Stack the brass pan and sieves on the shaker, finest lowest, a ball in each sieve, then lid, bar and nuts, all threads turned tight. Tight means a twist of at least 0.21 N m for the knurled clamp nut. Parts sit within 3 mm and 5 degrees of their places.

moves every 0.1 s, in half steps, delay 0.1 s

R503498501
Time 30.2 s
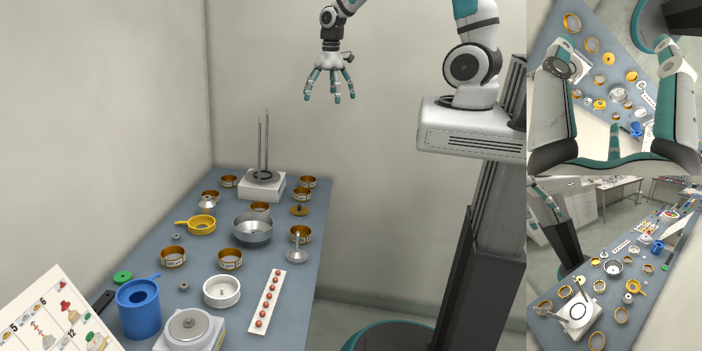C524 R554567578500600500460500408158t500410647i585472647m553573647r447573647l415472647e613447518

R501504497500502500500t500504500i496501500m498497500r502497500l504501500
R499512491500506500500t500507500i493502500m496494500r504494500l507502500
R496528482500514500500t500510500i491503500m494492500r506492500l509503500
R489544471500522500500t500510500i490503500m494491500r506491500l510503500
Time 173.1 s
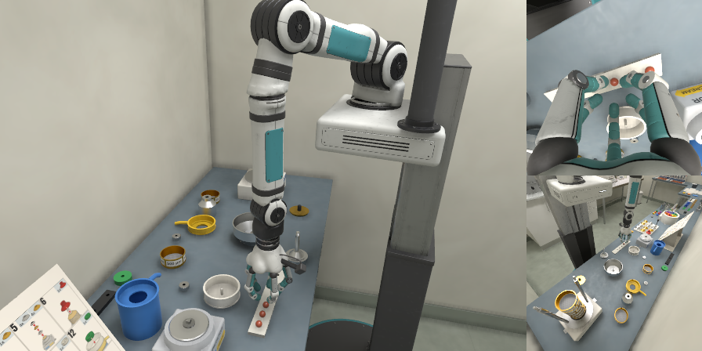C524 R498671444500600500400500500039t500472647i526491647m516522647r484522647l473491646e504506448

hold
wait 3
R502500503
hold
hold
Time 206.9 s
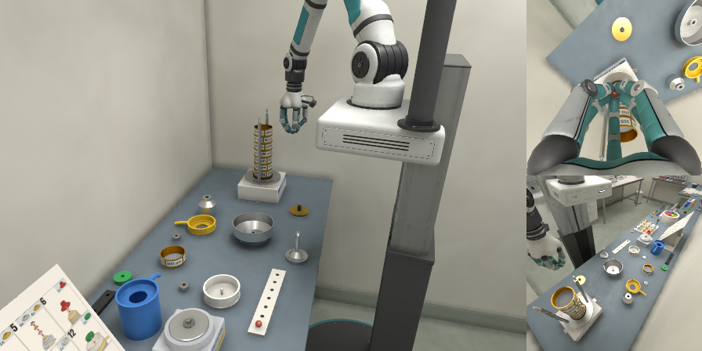C524 R527605602500600499403500523012t500486647i514496647m509512647r492511647l487496646e551459548

R474484568500502500500
R447490551500502500500
R430496536503502501500
R418500527
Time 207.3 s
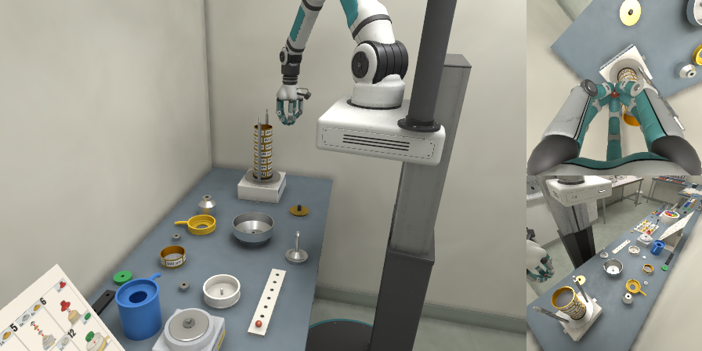C524 R522602617500600499403500525012t500486647i514496647m509512647r492511647l487496646e549464554

R415500522
R425502516i492503496l504502498
R442506512
R463518509
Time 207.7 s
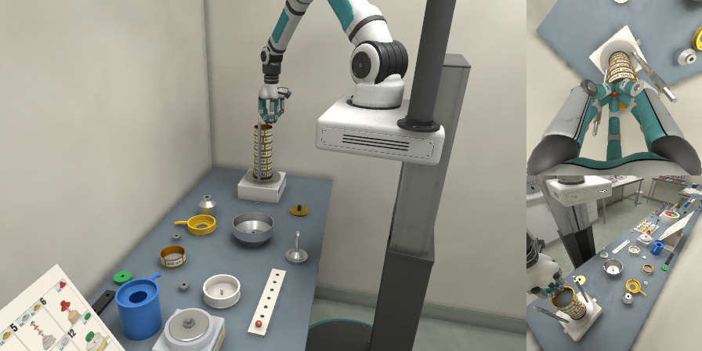C524 R505602622500600500403500526012t500486647i514496647m509512647r492511647l487496646e541470557

R480530505
R491534501
R497528499
R502516496
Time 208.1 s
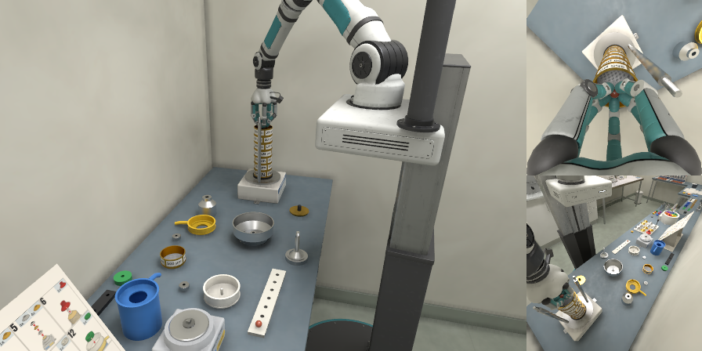C524 R499608624500600500403500525012t500486647i514496647m509512647r492511647l487496646e536475560

hold
hold
hold
hold
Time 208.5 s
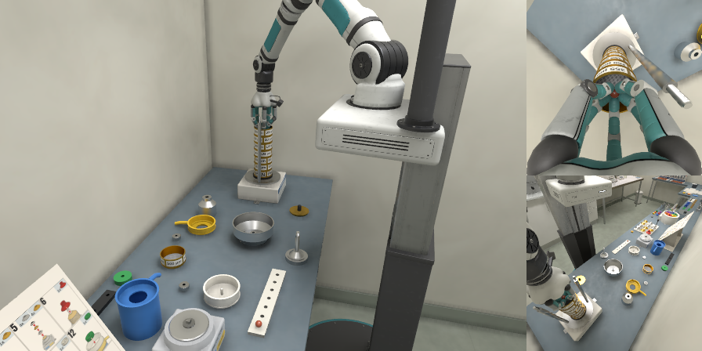C524 R499610624500600500403500525012t500486647i514496647m509512647r492511647l487496646e536476561

hold
R501498497
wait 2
R502498496
hold
Rt500504498i494503497m497495497r504495497l503501498
R501496497t500501499i498501499m499498499r501498499l501500499
R502494499t500499500i501500500m500501500r500501500l499500500
R502492499r500501500
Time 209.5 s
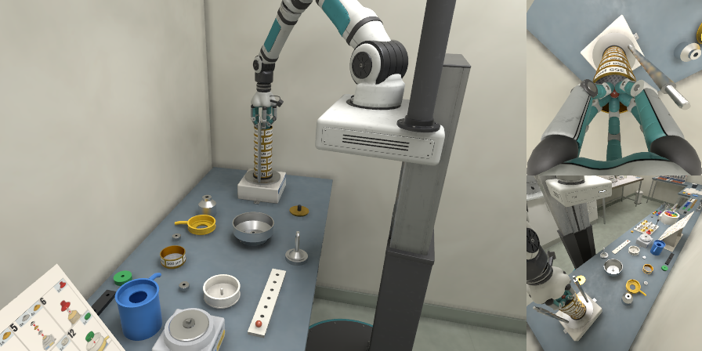C524 R499610624500600500403500525013t500485647i515496647m509512647r491511647l487496646e536476560

R502488499t500499500i501500500m501501500r500501500l499500500
R501482497t500499500i501500500r499501500l499500500
R501476497t500497500i503499500m502502500r498502500l497499500
R502472499t500494499i505498499m503504499r496505499l494498500
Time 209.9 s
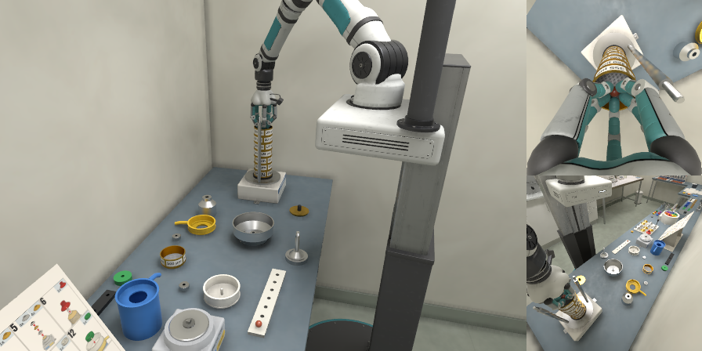C524 R499608624500600500403500525016t500484647i516496648m509513647r491512647l486496646e537475560

R502474499t500495499i504498499r497504499l495498500
R502482499
R502488499i501499500m501501500
hold
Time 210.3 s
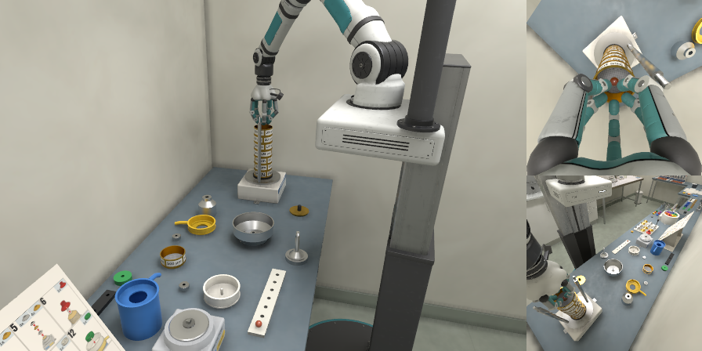C524 R499603624500600500403500525025t500479646i520494647m512517646r488516646l481494646e538473558

hold
R501498497
hold
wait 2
R513498494t500496500i504499500m502503500r498503500l496499500
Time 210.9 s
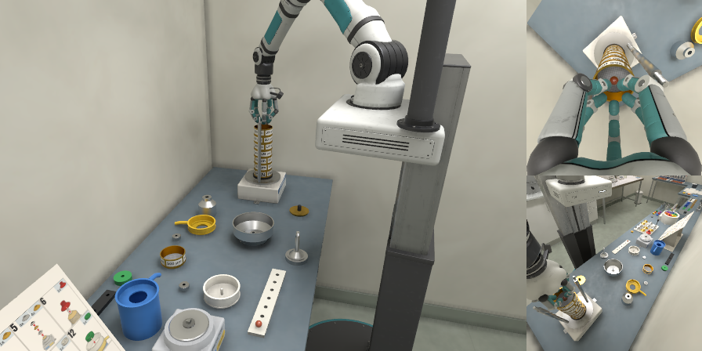C524 R499603624500600500403500525026t500479646i520494647m512517646r488517646l480494646e538472558

R528498492t500493500i507498500m504506500r496506500l493497500
R552498485t500490500i510497500m506509500r494509500l490496500
R572498479t500489500i511496500m507510500r493510500l488496500
R586498475t500489500i512496500m507510500r493510500l488496500
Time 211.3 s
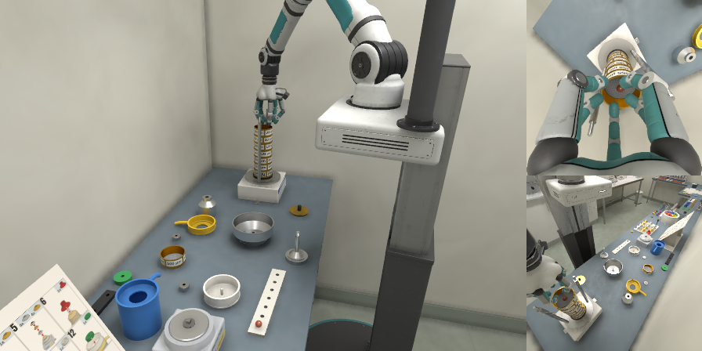C524 R509603621500600500403500525044t500469646i529491647m517524646r482524646l472491646e542468556

R587498474t500489500i512496500m508510500r493510500l488496500
R576502467t500488500i512496500m508510500r493510500l488496500
R560506456499500498500t500488500i512496500m508510500r493510500l488496500
R531512443t500488500i512496500m507510500r492510500l488496500
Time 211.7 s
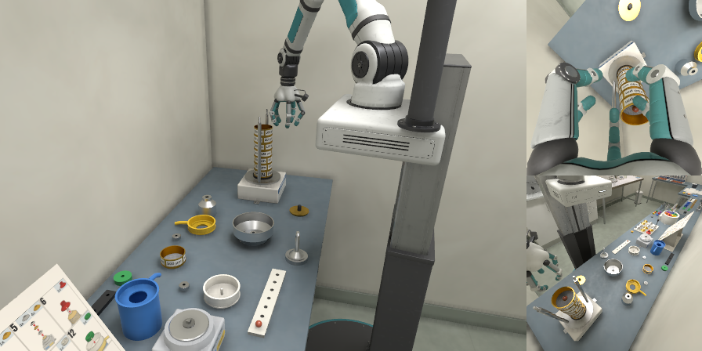C524 R525604614500600500403500525073t500455646i542486647m526536646r474535646l458486646e550463553

R502518435t500489500i512496500m507510500r492510500l488496500
R476522428t500489500i511496500m507510500r493510500l489497500
R459524426m505507500
R449526421
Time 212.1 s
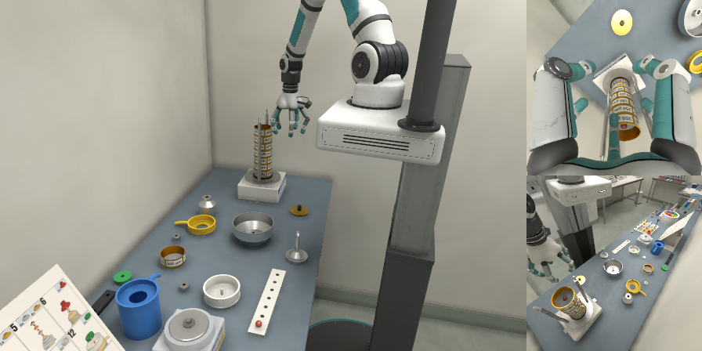C524 R521608599500600500403500525099t500442646i555482647m534547647r466546647l445482647e547461549

R443530415
R442530414i501500500
R441530416
R438530418
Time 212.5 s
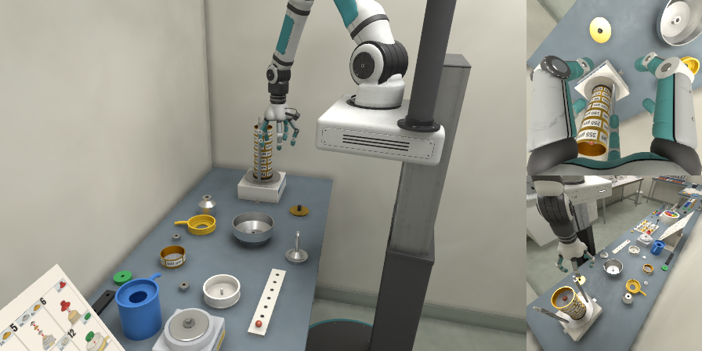C524 R510614584501600500403501525102t500441646i556482647m535548646r465548646l444482646e539462545

R436530419
R436530419
R435528421
R432530424
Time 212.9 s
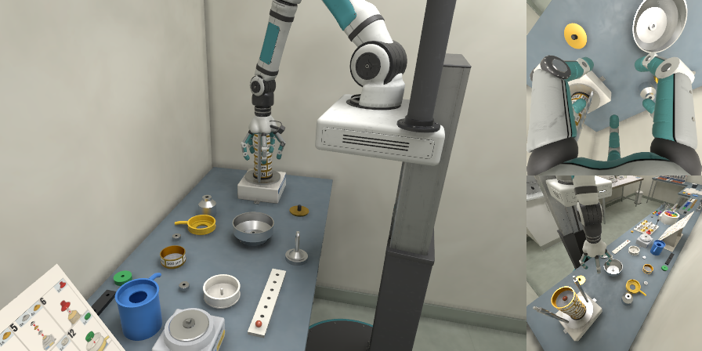C524 R494622564501600500403501525102t500440646i556482647m535548646r465548646l444482646e525466538

R430530425
R429530426
R429528426
R430528428
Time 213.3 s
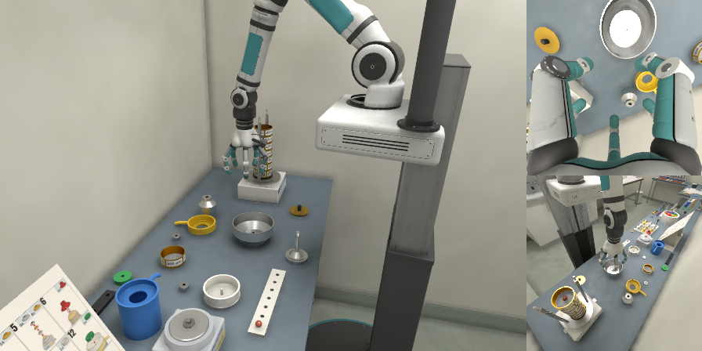C524 R480628550501600501403501525102t500440646i556482647m535548646r465548646l444482646e515470532

R428530429
R428530429
R428530429
R428528429
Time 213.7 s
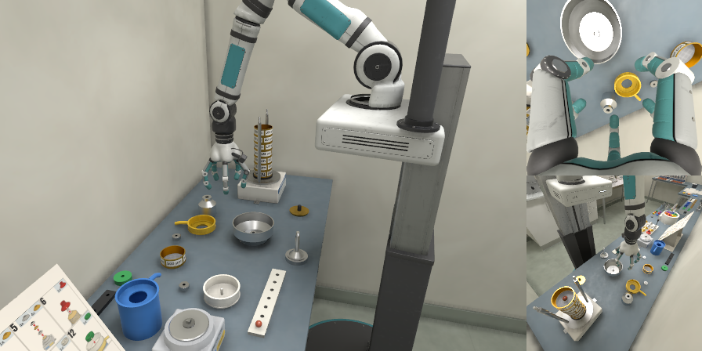C524 R464635534501600501403501526102t500440646i556482647m535548646r465548646l444482646e504478523

R430528428
R432528432
R435528437
R440526441
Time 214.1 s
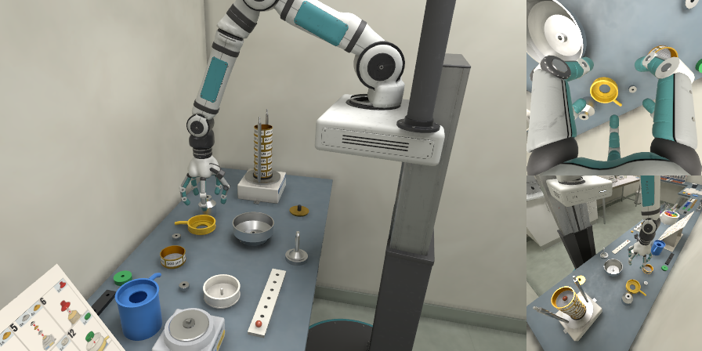C524 R448641519501600501403501525103t500440646i556482647m535548646r465548646l444482646e495487513

R444528443
R446532446
R447536448
R450542449
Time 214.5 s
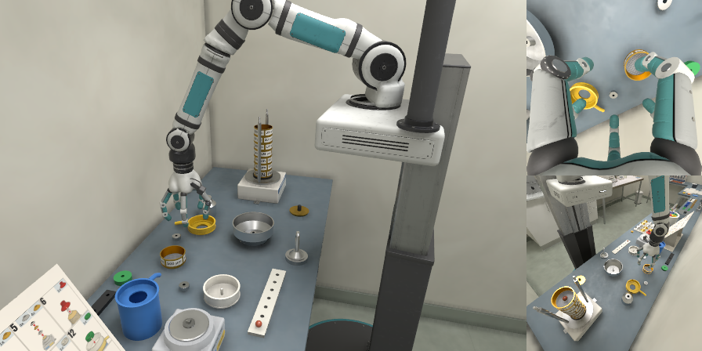C524 R435649506501600500403501525103t500440646i556482647m535548646r465548646l444482646e489498505

R454548453
R465556465
R475560475
R490550487
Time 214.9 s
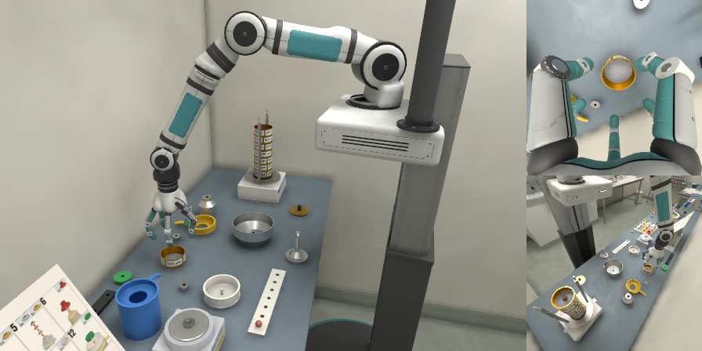C524 R426660497501600500403501525103t500440646i556482647m535548646r465548646l444482646e485512499

R498532497
R503512501
hold
hold
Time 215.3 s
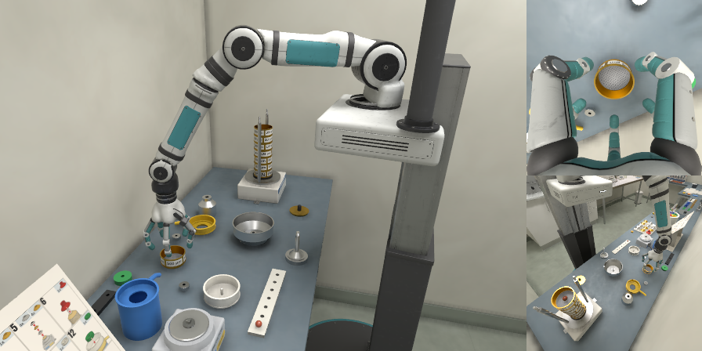C524 R425666496500600500403500525103t500440646i556482647m535548646r465548646l444482646e484520498

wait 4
R502498503
hold
hold
hold
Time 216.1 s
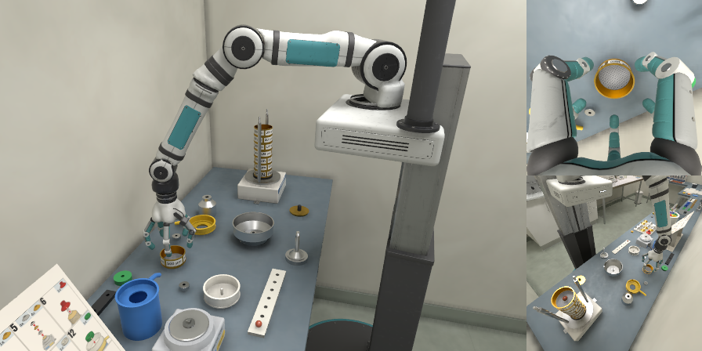C524 R424666497500600500403500525103t500440646i556482647m535548646r465548646l444482646e483520498

R501508502t500504500i497501500m498497500r502497500l504501500
R502522503t500505500i495502500m497496500r503496500l505501500
R502540503t500505500r503496500
R502552503t500505500i495501500m497496500r503496500l505501500
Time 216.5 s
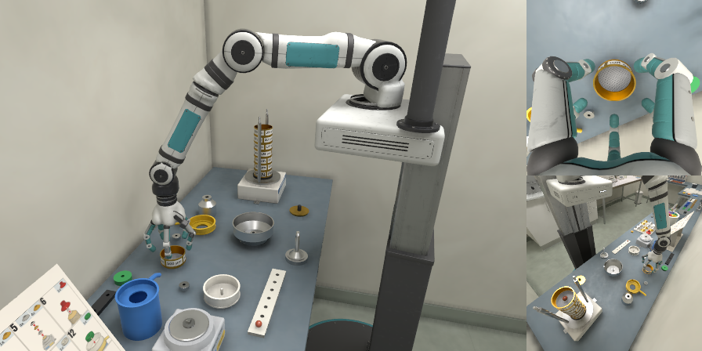C524 R424671497500600500403500525095t500445646i553483647m533545646r468545646l448483646e483525498

R501546502499500503500t500505500i495501500m497496500r503496500l505502500
R501530502t500505500i495501500m497496500r503496500l505502500
R501514502t500505500i495502500m497496500r503496500l505502500
Rt500505500i495502500m497496500r503496500l505502500
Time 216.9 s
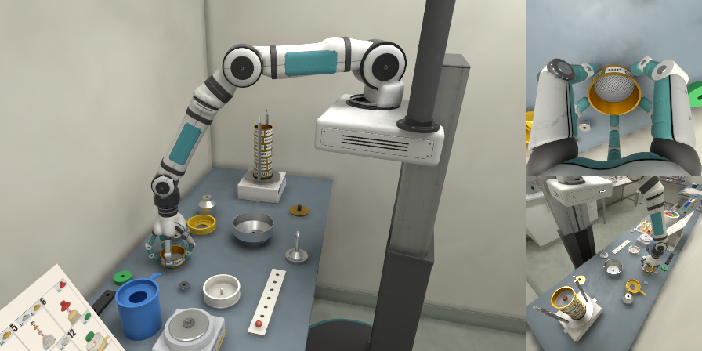C524 R424679497500600500403500525086t500450647i548484647m530541647r470541647l452484646e483532498

Rt500505500i495502500m497496500r503496500l505502500
Rt500505500i495502500m497496500r503496500l505502500
Rt500505500i495502500m497496500r503496500l505501500
Rt500502499i497501499m498498499r502498499l503501499
Rt500506499i491503498m494492498r505492498l509503498
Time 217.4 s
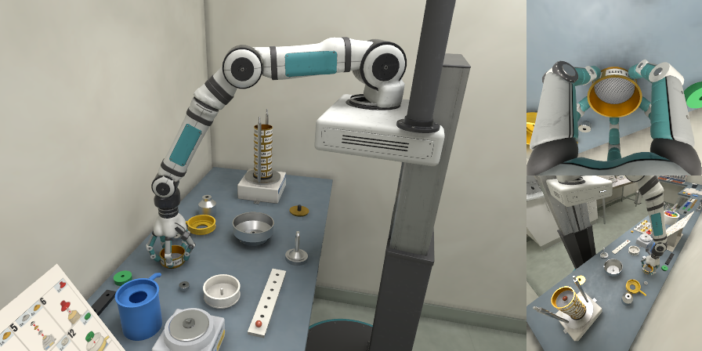C524 R424679497499600500403499525074t500455646i543486647m527537646r473536646l458486646e483533498

Rt500510497i485504496m491487496r509487496l514504496
Rt500511497i484505496m490486496r510486496l516505496
Rt500511497r510487496
R503494501
R503484501
R504470502
R506444506
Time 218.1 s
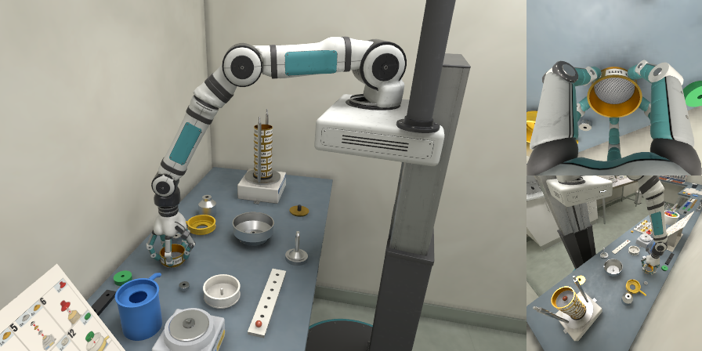C524 R424677497499600500403499525074t500456646i543486647m527537646r473536646l458486646e483531498

R511422510
R519404516
R530398526
R541402536
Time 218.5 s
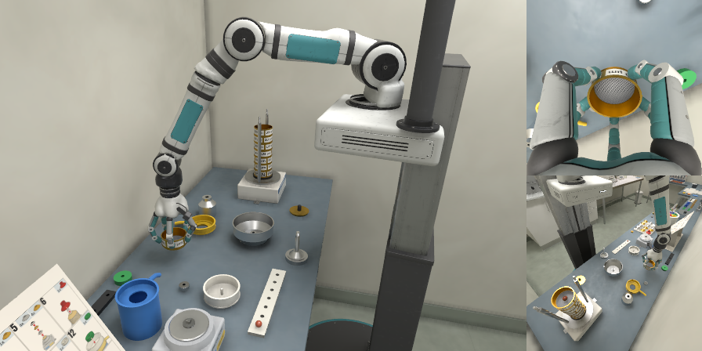C524 R428658501499600500403499525074t500456646i543486647m527537646r473536646l458486646e485510501

R552412546
R562426555
R569436563
R575448569
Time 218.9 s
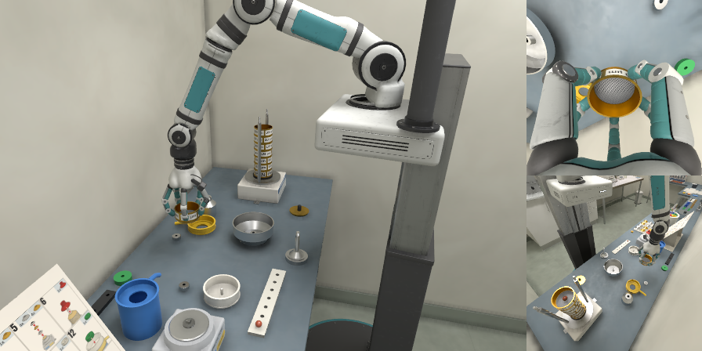C524 R440641512499600500403499525074t500456646i543486647m527537646r473536646l458486646e493491507

R578458569
R579464571
R580466573
R580466573
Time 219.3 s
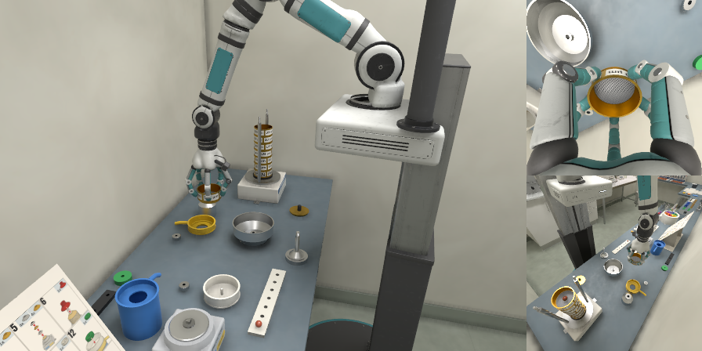C524 R455634525499600500403499525074t500456646i543486647m527537646r473536646l458486646e499481514

R580466573
R578466574
R577466575
R576466578
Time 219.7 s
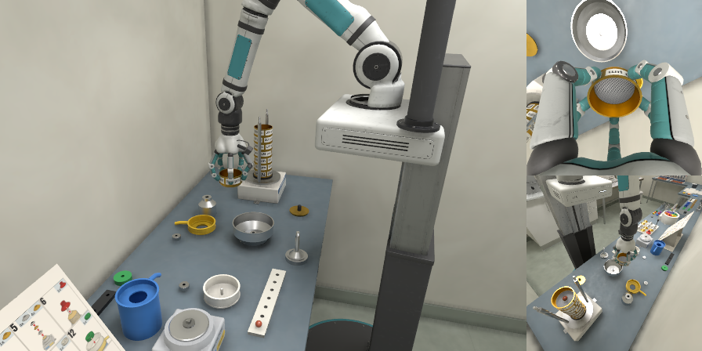C524 R471627541499600500403499525074t500456646i543486647m527537646r473536646l458486646e509472524

R574466579
R573468580
R573468580
R571466581
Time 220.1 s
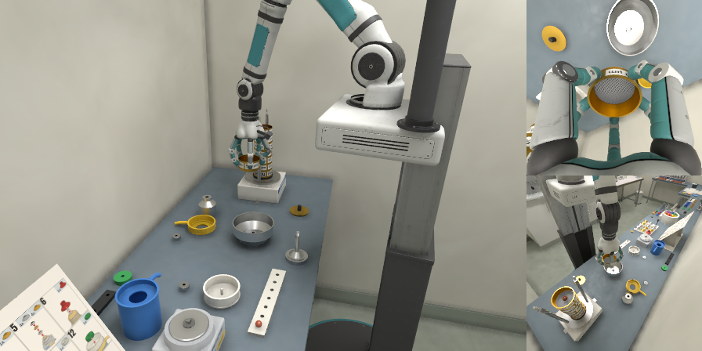C524 R489620560499600499403499525074t500456646i543486647m527537646r473536646l458486646e524464535

R568466583
R568466583
R566466584
R566466584
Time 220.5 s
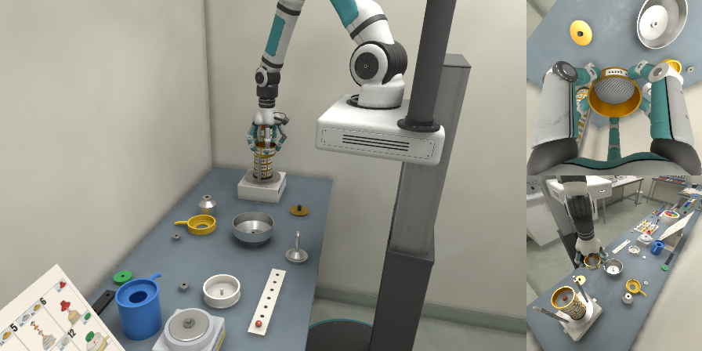C524 R502613576499600499403499525074t500456646i543486647m527537646r473536646l458486646e533461540

R564468585
R564466585
R564466585
R561468580
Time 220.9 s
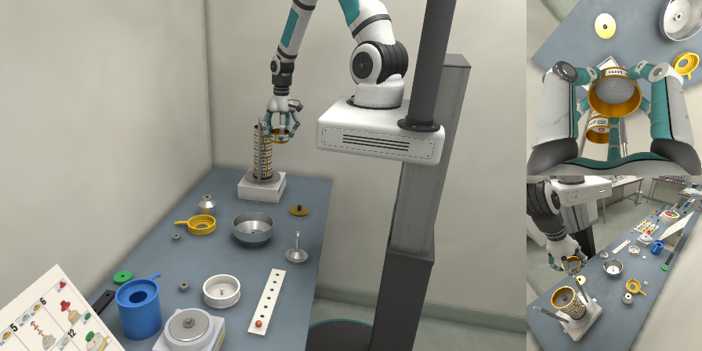C524 R517606596499600499403499525074t500456646i543486647m527537646r473536646l458486646e546459546

R554470572
R539474567
R521476565
R488482557
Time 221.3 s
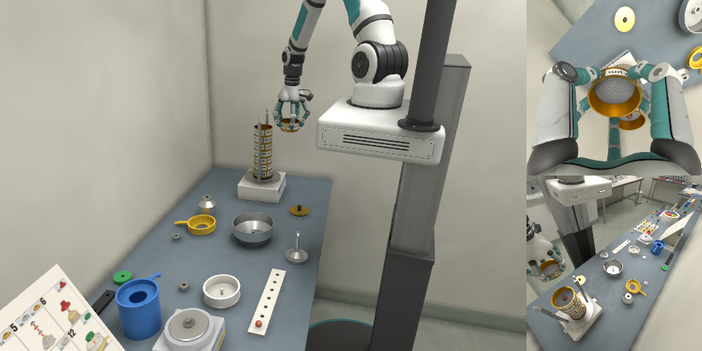C524 R526601610499600499403499525074t500456646i543486647m527537646r473536646l458486646e551460549

R456488546
R429496534i484505495r510488496
R419500524
R418500520
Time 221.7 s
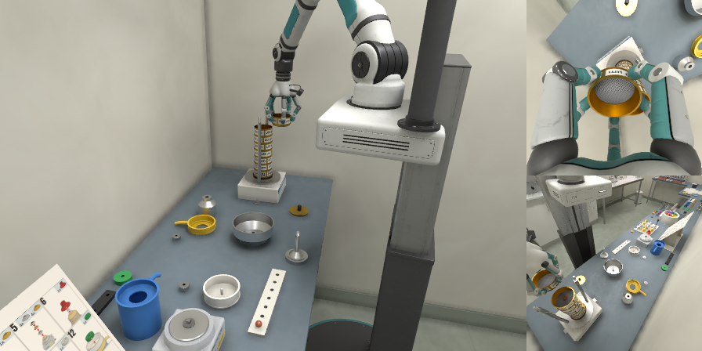C524 R515599620500600499403500525074t500456646i543486647m527537646r474537646l458486646e547464554

R422500518
R442500512
R466498507
R488496503
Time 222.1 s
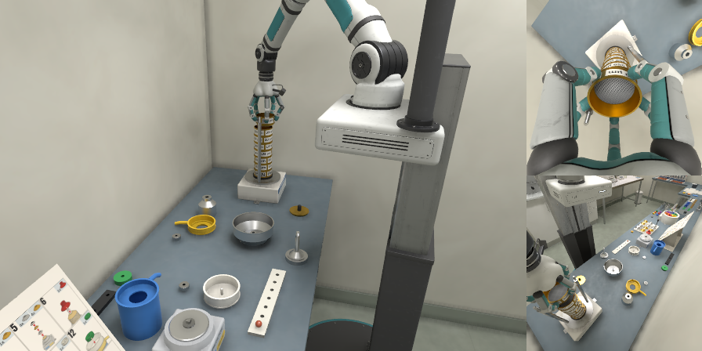C524 R500600624500600500403500525074t500456646i543486646m527537646r474537646l458486646e539470556

R497496499
hold
hold
hold
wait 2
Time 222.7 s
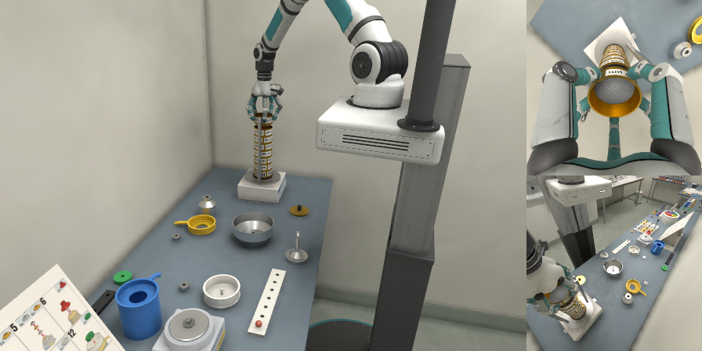C524 R499599624499600500403499525074t500456646i543486646m527537646r474537646l458486646e539471557

R502498496
hold
R501498497
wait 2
R501504497
R501510497
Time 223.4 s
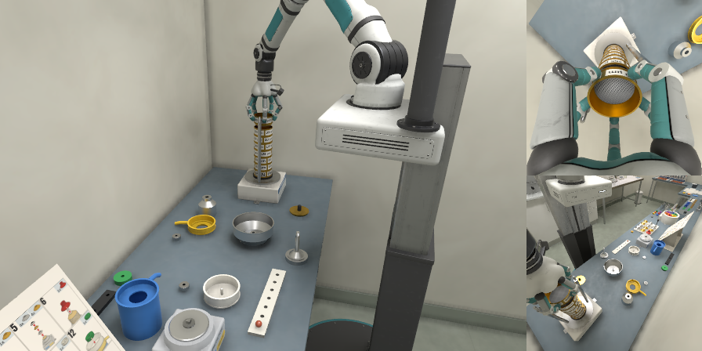C524 R499600624499600500403499525074t500456646i543486646m527537646r474537646l458486646e539471557

R501516497
R502516499
R503514498
R503508498
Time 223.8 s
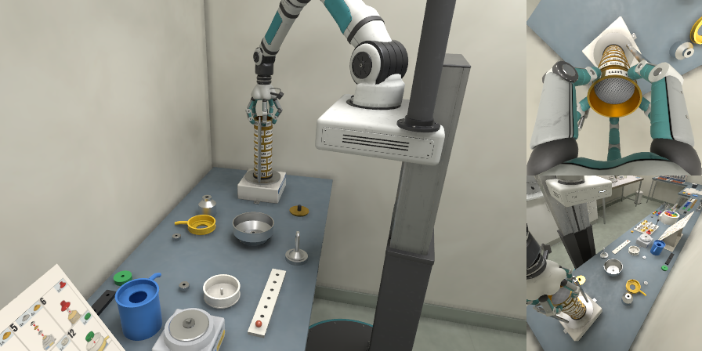C524 R499603624499600500403499525074t500456646i543486646m527537646r474537646l458486646e538472558

R501504497
hold
hold
hold
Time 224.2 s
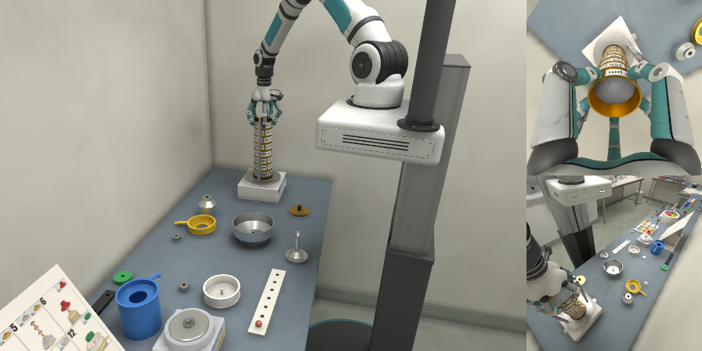C524 R499605624499600500403499525074t500456646i543486646m527537646r474537646l458486646e537473558

R503496498t500505499i492502498m495494498r505494498l508502498
Rt500499500i499500500m500499500r500499500l501500500
R502496499i501500500m500501500r500501500l499500500
Rm500501500r500501500
Rt500499500i501500500m500501500r500501500l499500500
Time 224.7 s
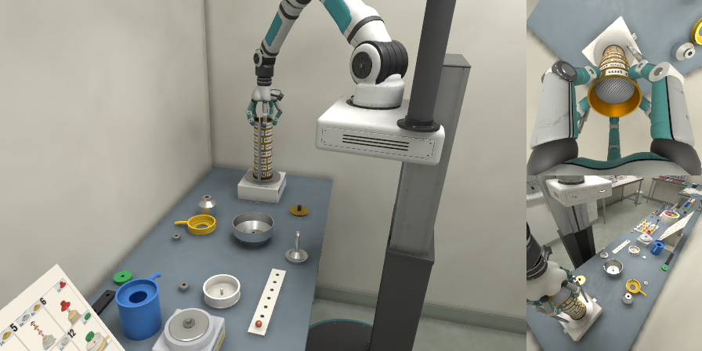C524 R499604624499600500403499525078t500454647i545486647m528538647r473538647l456486647e538473558

Rm501501500r499501500
R501490497t500495500i504498500m503504500r497504500l495498500
R501482497t500495500i505498500m503504500r497504500l495498500
R503470498m502503500
R503464498
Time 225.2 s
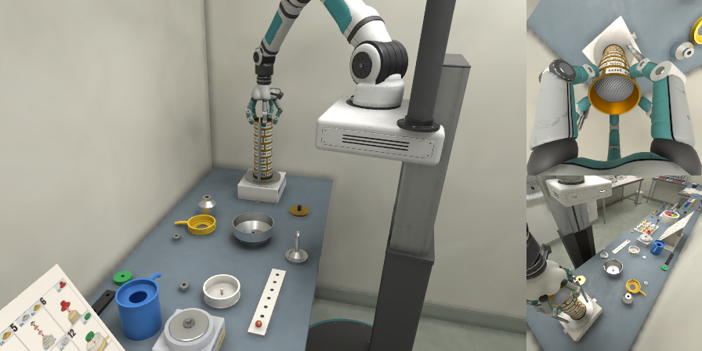C524 R499603624499600500403499525085t500450647i547484647m530541647r471541647l453485647e538472558

R501468497i501500500
R501478497
R502488499
hold
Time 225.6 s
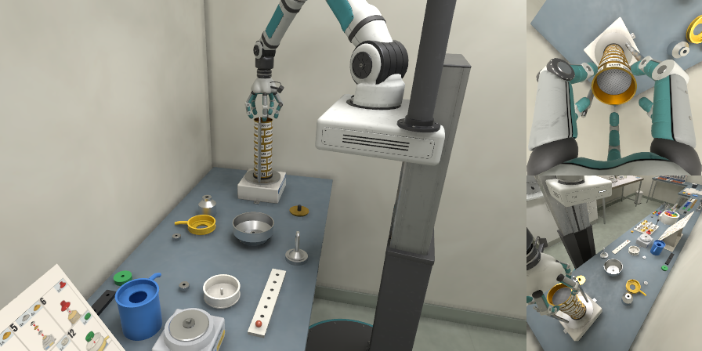C524 R499597623499600500403499525088t500449647i550484647m531542647r470542647l451484647e539469555

hold
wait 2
Rt500503500i497501500m498497500r502497500l503501500
R501496497t500507500i493502500m496494500r504494500l507502500
Rt500510500i490503500m494492500r506492500l510503500
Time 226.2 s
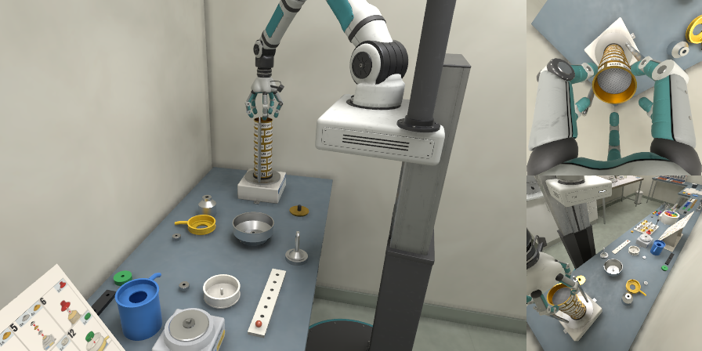C524 R499596624499600500403499525085t500450647i549484647m530541647r470541647l452484647e539469555

R501494497t500511500i489504500m493491500r507490500l511504500
R502486499t500512500i488504500m493490500r507490500l512504500
R503472498t500512500i488504500m493490500r507490500l512504500
R501460494t500511500i489504500m493490500r507490500l511503500
